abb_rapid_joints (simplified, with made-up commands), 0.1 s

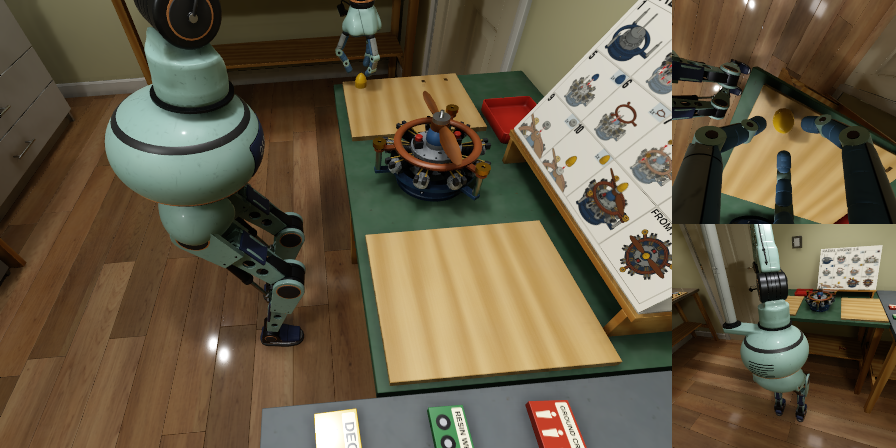R joints -32 25 121 -10 27 43, 327 222 868, 0 0 -100, 100 -2 0, 46, tips 0 -31 147, 27 15 147, -27 15 147. Torso joints 268. Base. Camera 204 -758 1342, 2 67 -74, 100 -8 -4
MoveAbsJ [-32.5,25.0,121.4,-10.1,27.3,42.5], v10, fine, tool0;
g_MoveTo 46.1;
Set_thumb [0.0,-31.4,147.1];
Set_index [26.9,15.2,146.7];
Set_middle [-26.9,15.3,146.5];
Set_torso [268.5];
Set_base [0.0,0.0,0.0];

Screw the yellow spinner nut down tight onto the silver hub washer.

MoveAbsJ [-32.0,27.2,121.1,-9.6,25.2,41.7], v100, fine, tool0;
g_MoveTo 46.6;
Set_index [27.3,15.3,146.8];
Set_middle [-27.2,15.5,146.6];
Set_base [-0.1,0.0,0.0];
